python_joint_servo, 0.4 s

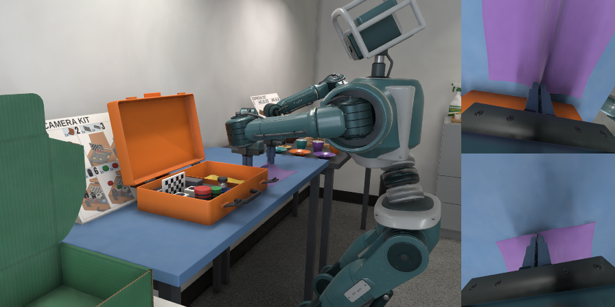R joints 107 51 -122 103 -84 70 141, 458 -263 32, 0 -1 -100, -100 6 0, 2. L joints 79 6 -85 79 79 -92 -21, 462 -40 33, -1 0 -100, -100 5 1, 3. Torso joints 335. Base. Camera -136 1273 417, 44 -87 -21, -89 -46 1
right.servo_j([1.871, 0.883, -2.132, 1.795, -1.458, 1.218, 2.466])
right.gripper.move(0.002)
left.servo_j([1.384, 0.099, -1.480, 1.376, 1.382, -1.610, -0.360])
left.gripper.move(0.003)
torso.move(0.335)
base.move(0.000, 0.000, 0.000)

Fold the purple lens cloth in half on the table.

right.servo_j([1.950, 0.899, -2.084, 1.776, -1.386, 1.331, 2.427])
right.gripper.move(0.004)
left.servo_j([1.457, 0.071, -1.425, 1.348, 1.430, -1.687, -0.364])
left.gripper.move(0.004)
